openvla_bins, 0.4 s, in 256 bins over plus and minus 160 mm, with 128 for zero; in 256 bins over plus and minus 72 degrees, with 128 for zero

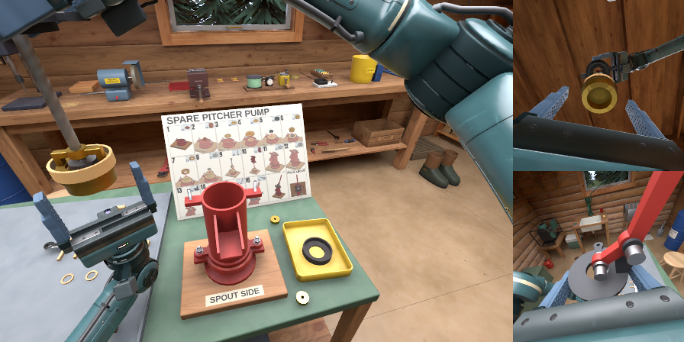R -228 -132 217, -87 49 1, -31 -57 76, 91. L -229 21 330, -1 -83 -56, 77 -36 53, 104. Base. Head -11 34. Camera 508, 0 -82 -57

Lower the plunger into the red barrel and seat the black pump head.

139 109 121 128 128 128 189 126 128 128 127 123 129 241 128 128 128 128 128
